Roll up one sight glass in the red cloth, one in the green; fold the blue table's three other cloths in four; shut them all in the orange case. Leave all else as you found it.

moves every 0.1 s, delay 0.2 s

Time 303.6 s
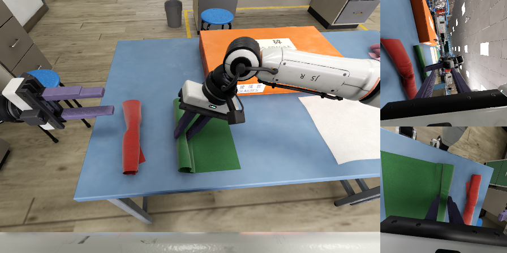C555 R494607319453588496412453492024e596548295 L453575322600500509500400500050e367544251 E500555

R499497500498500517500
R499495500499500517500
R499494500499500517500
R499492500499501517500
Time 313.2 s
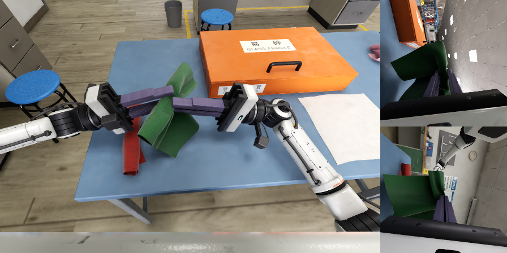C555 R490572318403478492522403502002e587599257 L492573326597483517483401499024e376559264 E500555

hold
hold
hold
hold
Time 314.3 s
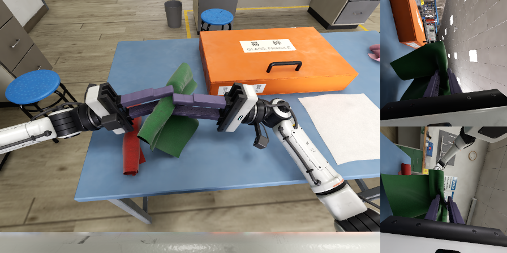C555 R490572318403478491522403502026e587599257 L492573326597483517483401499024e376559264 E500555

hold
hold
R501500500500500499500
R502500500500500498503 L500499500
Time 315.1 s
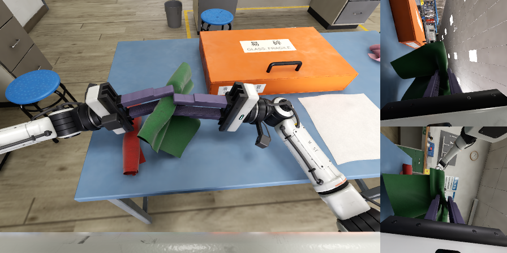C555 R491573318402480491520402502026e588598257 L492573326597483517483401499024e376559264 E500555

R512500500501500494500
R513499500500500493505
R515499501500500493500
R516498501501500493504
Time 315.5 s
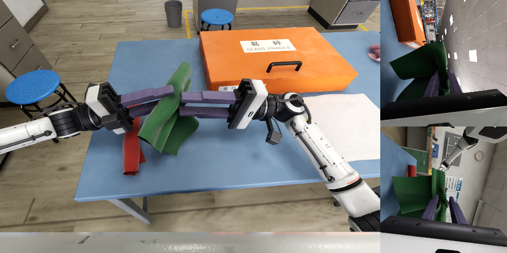C555 R495573319401487491512401501035e593596257 L492573326597483517483401499024e376559264 E500555

R517497500501500492500
R517495499501500492500
R516496500501500493500
R513497500500500494500
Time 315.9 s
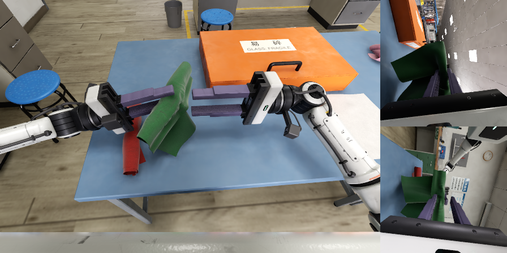C555 R502572319400499492501400500044e601591258 L492573326597483517483401499024e376559264 E500555

R509498500500500496500
R505498500
R502499500500499499500
hold
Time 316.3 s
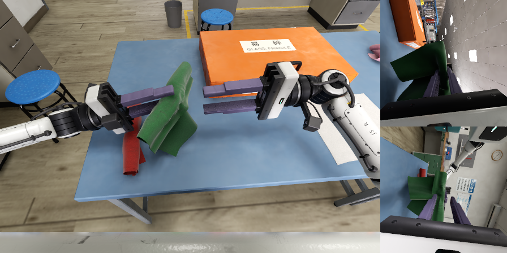C555 R508571319401508492492400500044e606586259 L492573326597483517483401499024e376559264 E500555

R500500500500500500500
hold
hold
hold
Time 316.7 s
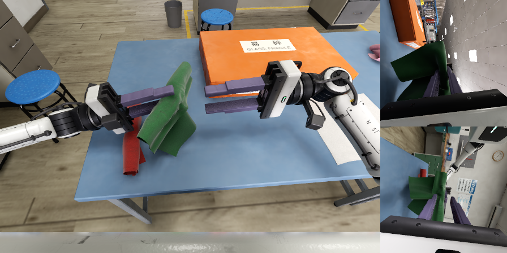C555 R509570319401509492491400500044e606586260 L492573326597483517483401499024e376559264 E500555

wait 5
R501501499 L502500500500499500500
R502501499500500501503 L503500501500498500500
R505501500 L505499501500496500500
R506501500500500502505 L508499502499494501500
R508502500500500502500 L510499503499492502500
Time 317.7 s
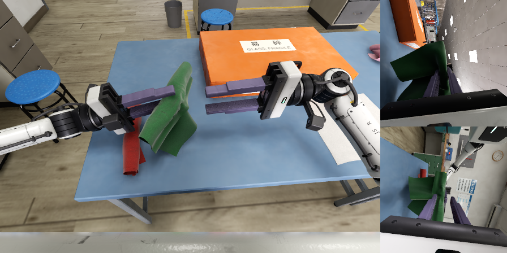C555 R509571319401508492492400500044e607586259 L492573326597483519483401499024e376559264 E500555

R509502500500500503507 L511499503499491502500
R510502500500500503500 L512500503499491501500
R510503499500500503509 L513500503498490501500
R511503499500500503500 L513500503498490502500
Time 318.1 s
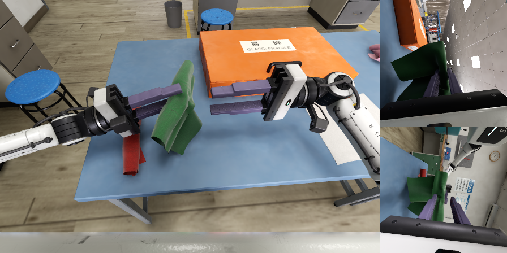C555 R512571319400505492495400500044e607587257 L496572327594486530486401498024e376562262 E500555

R510502499500500503500 L512499503499490502500
R510502499500500503500 L512499503499491501500
R510502500500500502500 L512500502499491501500
R508503500500500502500 L510500502499492501500
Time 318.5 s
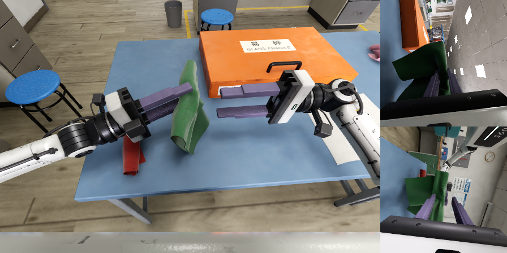C555 R517573318400500492500400500053e607588254 L502572328589489544489401498024e380572257 E500555

R506502500500500502500 L507499502499493501500
R505501500 L505499502500495500500
R503500500500500501500 L503500501500497500500
hold
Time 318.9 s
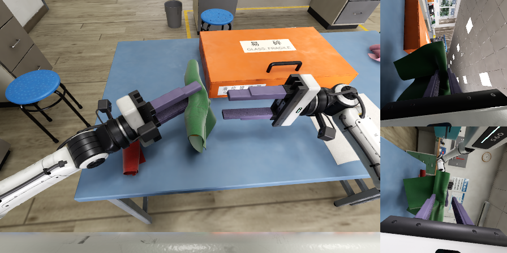C555 R520574318400497492503400500053e607589252 L506572329583492555491400499024e388586250 E500555

L501499500
hold
hold
hold
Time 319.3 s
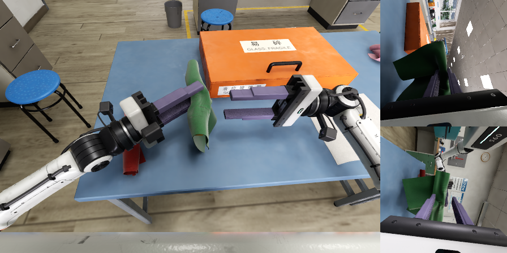C555 R521574318400496492504400500053e608589252 L507572330582492557491400499024e391589248 E500555

hold
hold
hold
hold
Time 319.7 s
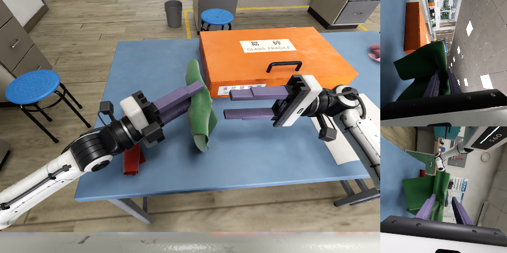C555 R521574318400496492504400500053e607589252 L507572330582492557491400499024e391589248 E500555

hold
hold
hold
hold
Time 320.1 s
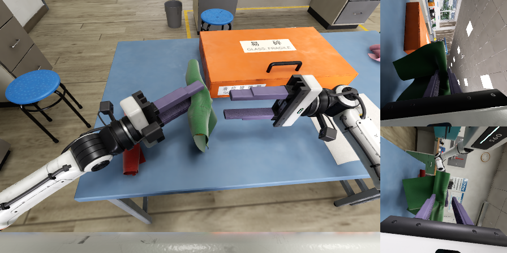C555 R521574318400496492504400500053e607589252 L507572330582492557491400499024e391589248 E500555

hold
R498500499500500500496
R495500499500500500493
R489500498
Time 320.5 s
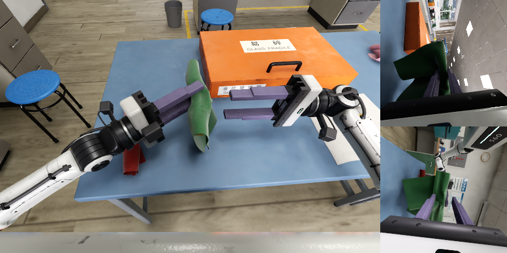C555 R521574318400496492504400500053e607589252 L507572330582492557491400499024e391589248 E500555

R485500498
R482499498
R482499498500500499500
R484499498
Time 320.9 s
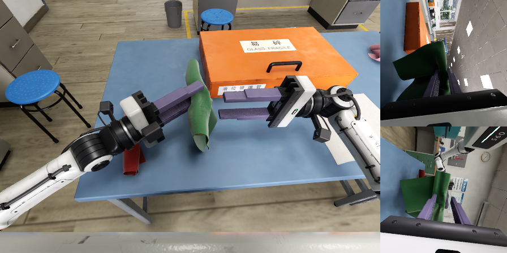C555 R517574318400496492504400500046e606590253 L507572330582492557491400499024e391589248 E500555

R486499498
R487500498
R488500499
R489500499
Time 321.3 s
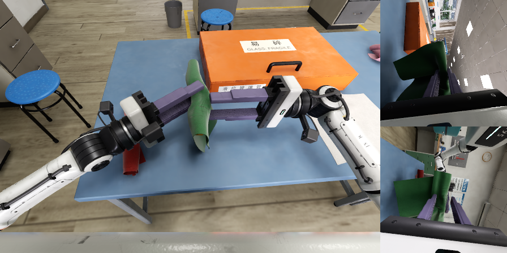C555 R509573317400497492503400500046e603591254 L507572330582492557491400499024e391589248 E500555

R489499499
R489500499
R489500499
R490500499
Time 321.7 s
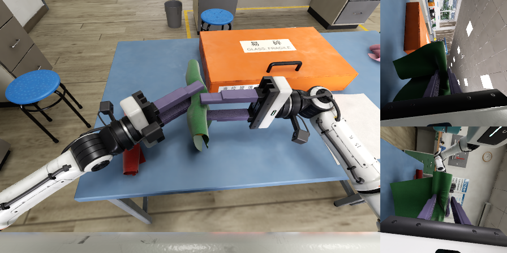C555 R504573316400497492503400500046e601592255 L507572330582492557491400499024e391589248 E500555

R492499499
R495500500
R497500500
hold
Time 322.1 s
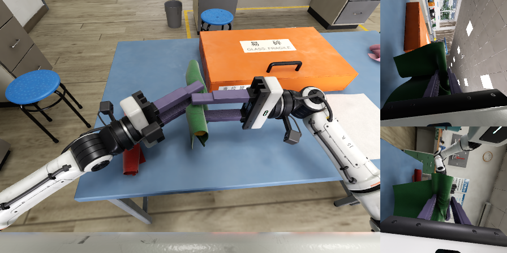C555 R500573316400497492503400500046e600593256 L507572330582492557491400499024e391589248 E500555

hold
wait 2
R500500500499500500492
hold
hold
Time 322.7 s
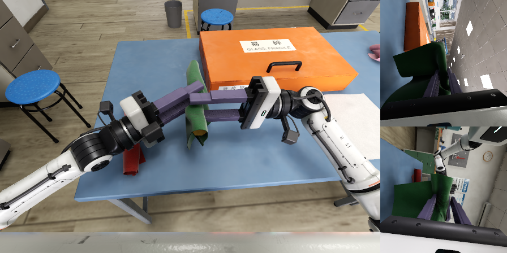C555 R500573316400497492503400500046e599593256 L507572330582492557491400499024e391589248 E500555

hold
R499500500501499500492
hold
R500500500500500500492
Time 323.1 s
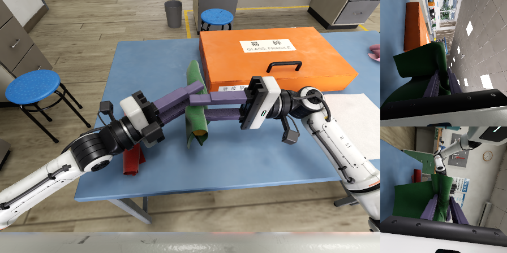C555 R500573316400497492503400501038e599593256 L507572330582492557491400499024e391589248 E500555

hold
R500500500500500500492
hold
hold
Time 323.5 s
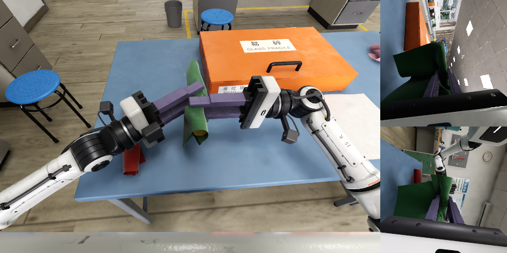C555 R499573316400497491503400500025e599593256 L507572330582492557491400499024e391589248 E500555

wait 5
L500500500500500500518
hold
hold
hold
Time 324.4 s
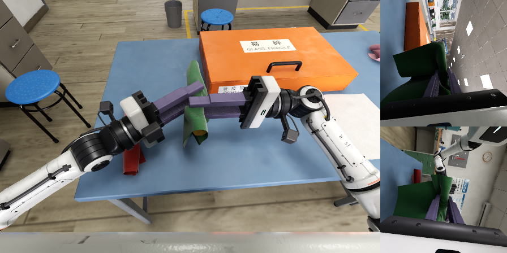C555 R499573316400497491503400500025e599593257 L507572330582492557491400499024e391589248 E500555

hold
hold
hold
hold
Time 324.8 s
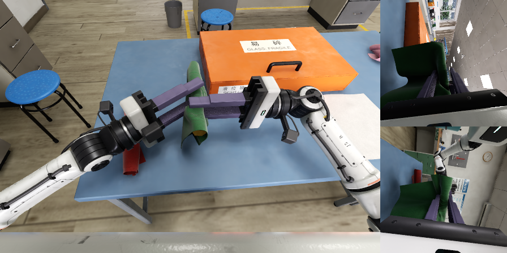C555 R499573316400497491503400500025e599593257 L507572330582492557491400498042e391589249 E500555

L498500499
L496500497
L493501495
L491501494
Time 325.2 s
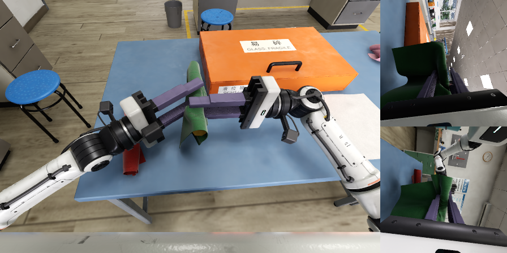C555 R499573316400497491503400500025e599593257 L507572330582492557491400499042e391589248 E500555

L489501492
L487501490499500500500
L486502490
L486502490
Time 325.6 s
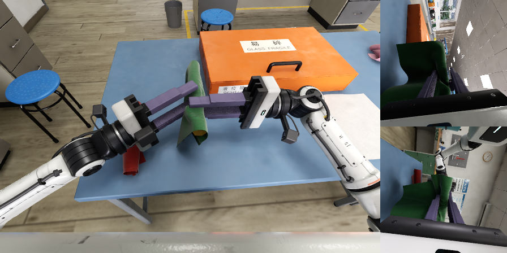C555 R499573316400497491503400500025e599593257 L502573326582492557491400499042e386586243 E500555

L485501491500500501500
L485500492500501502503
L484499493500504503500
L483499495499506504500
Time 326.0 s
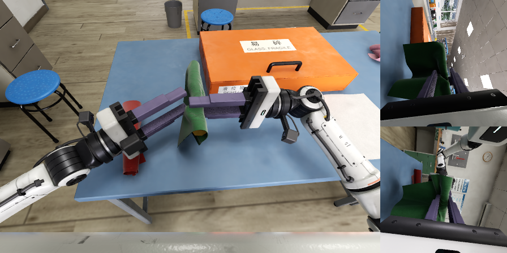C555 R499573316400497491503400500025e599593257 L497573323582493557492400500042e381582239 E500555

L482498496499507505500
L480497497499508506500
L478496498500508507500
L477497498499508507500
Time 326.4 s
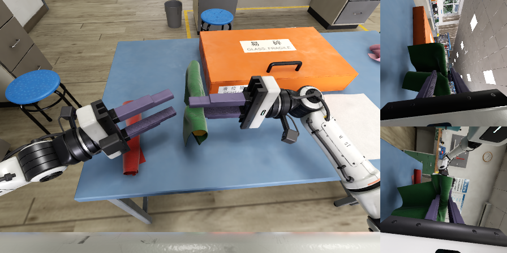C555 R499573316400497491503400500025e599593257 L488573320587500549499400501045e368558244 E500555

L478497497499509507500
L479497497499509507500
L482498497499508506500
L484498497499506505500
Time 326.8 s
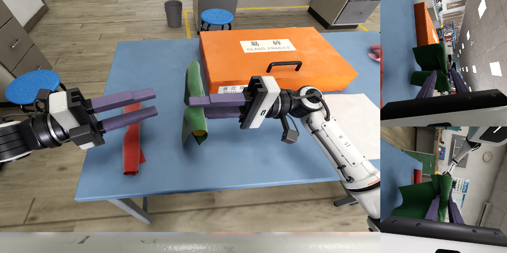C555 R499573316400497491503400500025e599593257 L480571319591508540508400501045e365544244 E500555

L489499498499505504500
L493499499499503503500
L497500500
hold
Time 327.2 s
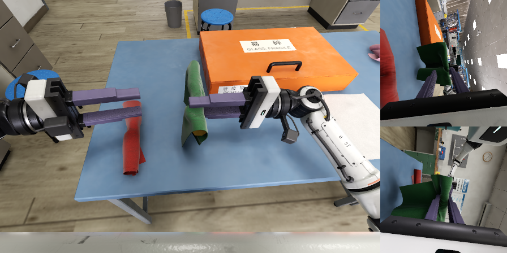C555 R499573316400497491503400500025e599593257 L473571318594516530516401502045e364538242 E500555

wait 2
L500499500
hold
R502500500
R504500500 L499499500500501500500
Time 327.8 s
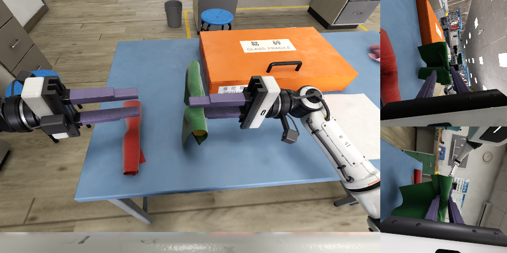C555 R499573316400497491503400500025e599593257 L472571318594517529518402502045e364538241 E500555

R508499500 L497499500
R513498500500500499500e511494498 L496499500500501501500
R518497500500500498500 L494498500500501502500
R521497500500500498500 L493498500500501502500
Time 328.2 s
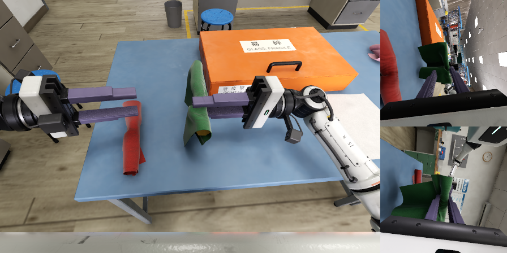C555 R502573316400497491503400500025e600593256 L471570318594518528518402502045e364538241 E500555

R522497501501500498500 L492498501500502502500
R522497501501500498500 L492498501499502502500
R522497501500500498500 L493498500499502502500
R522497501500500498500 L493497500
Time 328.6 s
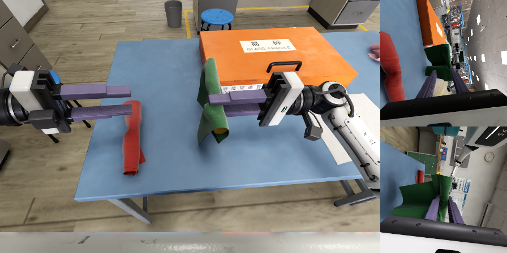C555 R511572316400501491499400500025e606589255 L468569318594521526521402502045e363537240 E500555

R522497501500500498500 L492497501500501502500
R522497501501500498500 L493498500500502502500
R519499500501500497500 L494498500
R515502500500500496500 L494498500500501501500
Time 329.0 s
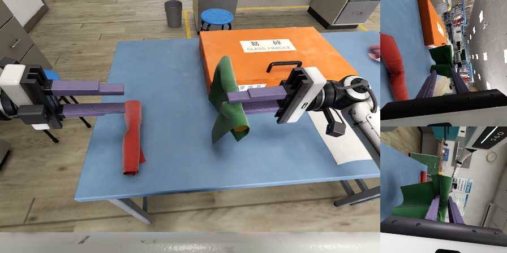C555 R521570317400504491496400500025e611586253 L465568318594524524524403502045e363536239 E500555

R508507500500500495500 L495498500500501501500
R500513500501500493500 L497499501500501501500
R494518499501500492500
R490520499501500491500
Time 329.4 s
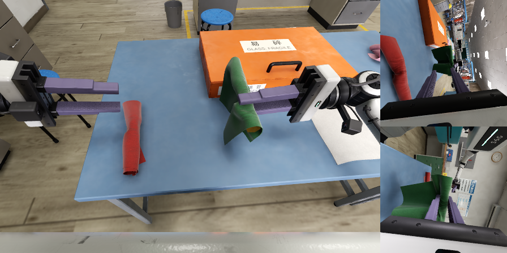C555 R526573317401511491489401500025e614583252 L462568318594525522525403502045e363535239 E500555

R488520499501500490500 L499499500499500501500
R486520499502500489500 L497498501499501503500
R486520499502500489500 L495497501499501505500
R485518498501500488500 L494496502499502506500
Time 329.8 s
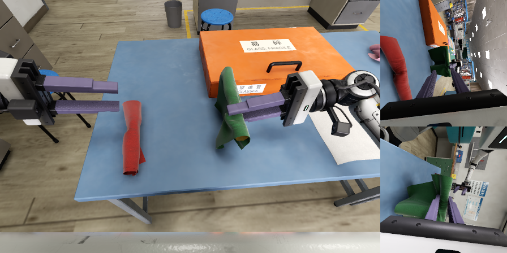C555 R522581316404525492475403498024e614581254 L462567319594527522527404502045e363535239 E500555

R485517498501500488500 L493495503499502508500
R484517499501500488500 L491494504498502509500
R484517499501500488500 L491494503498502509500
R484517499502500488500 L491495503498502508500
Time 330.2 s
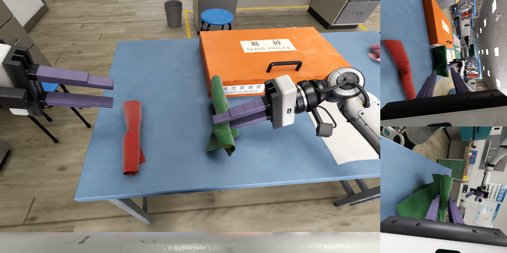C555 R515589316410542492458409496024e614580258 L459565320591537519537407503045e363535240 E500555

R484517498502500487500 L492495502499502507500
R484515498501500486500 L494496502499501506500
R483514498501500485500 L497498501
R483513499501500484500 L499499500500501501500
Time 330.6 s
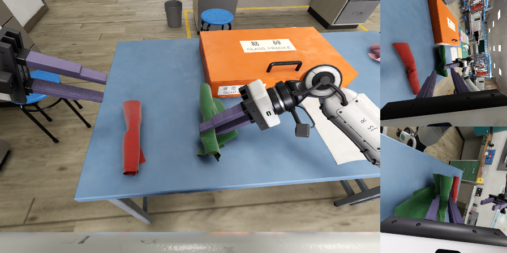C555 R508597315419559493441419495025e610579264 L455563321587548515548412504045e364534243 E500555

R483512499502500484500
R483511498502500484500
R484510498502500485500 L499499500500500501500
R485509499502500486500 L497499501499500501500
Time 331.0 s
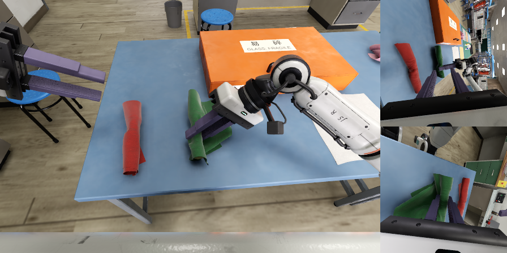C555 R500603314436577494424436494025e602577275 L455563321586549514549413504045e364534244 E500555

R486507499501500488500 L495498502499501502500
R486506499501500489500 L493497502498502503500
R486506499501500491500 L492497502498503503500
R487505499501500492500 L491497502498503503500
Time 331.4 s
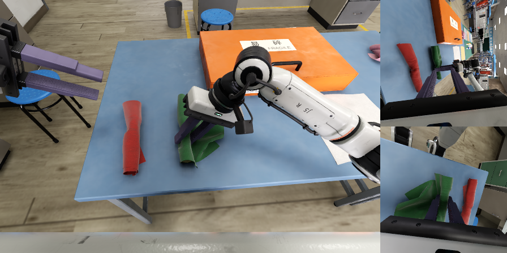C555 R493607314455589496411455492025e588573288 L453562322584552512552415504045e364533246 E500555

R489505499501500492500 L492497501498502503500
R492504499501500492500 L494497501499502503500
R495504500501500491500 L496498501
R498504500501500491500 L498499501500500501500
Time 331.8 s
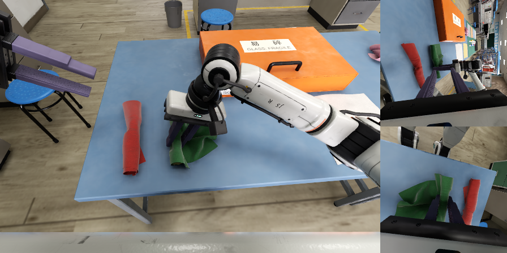C555 R489609313465594497407465492025e580571292 L450561322583556508556417505045e365533248 E500555

R499504500501500490500
R500504500501500489500
R500503500502500488500
R500503500502500489500e482482510
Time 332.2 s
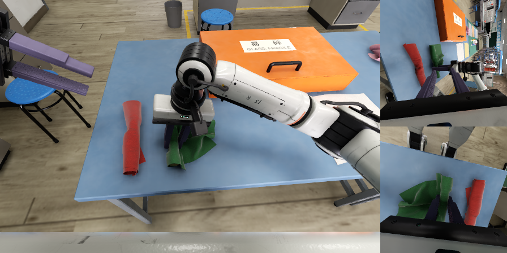C555 R487611313479598498403479492025e572568296 L449560323582557508557418504045e365533249 E500555

R501502500501500491500e487479510
R501501500500500494500
Re496493503
hold
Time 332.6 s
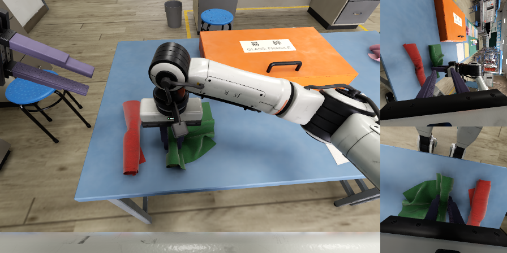C555 R488612313495600500401495492025e564561300 L449560323582557508557418504045e365533249 E500555

hold
R500500500500500500515
R500501500
hold
hold
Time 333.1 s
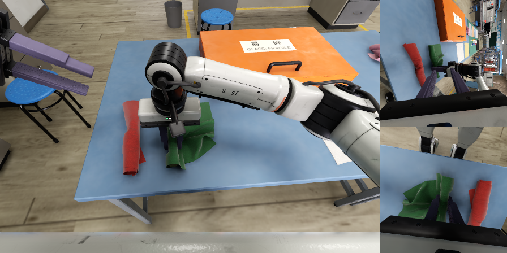C555 R488612313496600499400496492025e563559301 L449560323582557508557418504045e365533249 E500555

hold
hold
hold
hold
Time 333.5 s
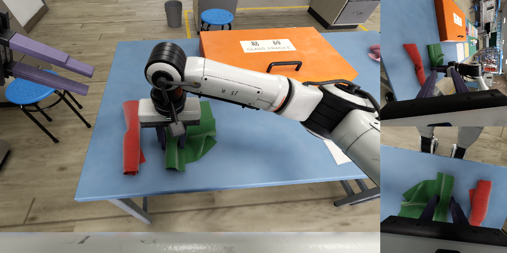C555 R488612314496600500400496492040e563559301 L449560323582557508557418504045e365533249 E500555

R500499500
R500497500
R500493500e501494502
R500489500500500500503e501487504
R501485500e502481506
R502483500500500500496e503479506
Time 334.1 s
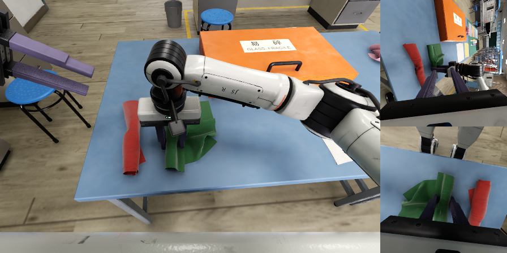C555 R488611313496600500400496492040e563558301 L449560323582557508557418505045e365533249 E500555

R506483500500500499500e505483504
R511482499e507485503
R520482499500500499492e519482502
R528482499500500499492e525479501
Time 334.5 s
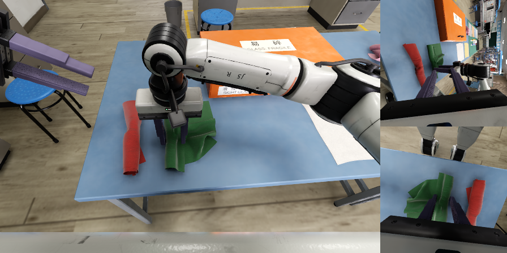C555 R490603313497600500400497492041e566548304 L449561323582557508557418504045e365533249 E500555

R536485498499500500500
R540488499499500503492
R541492500499500507500
R539496501499500510500
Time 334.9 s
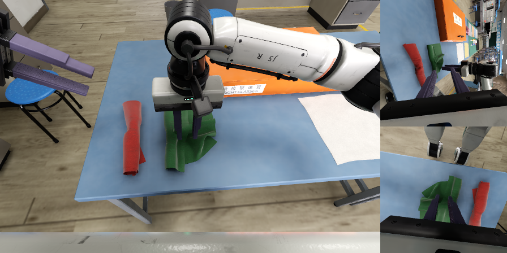C555 R503596313497600500400497492020e581543302 L449561323582557508557418505045e365533249 E500555

R533500502499500511500
R527502502498500511500
R519501502498500508500
R512500501499500505500
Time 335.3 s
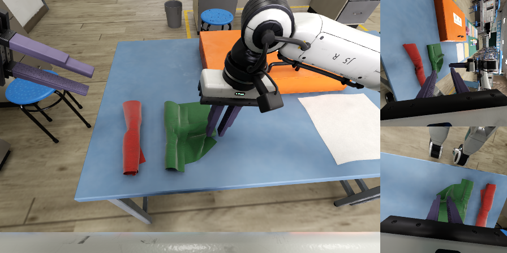C555 R517594313483599499402483492020e599545294 L449560323582557508557418504045e365533249 E500555

hold
R501501500
R500501501500500500500
hold
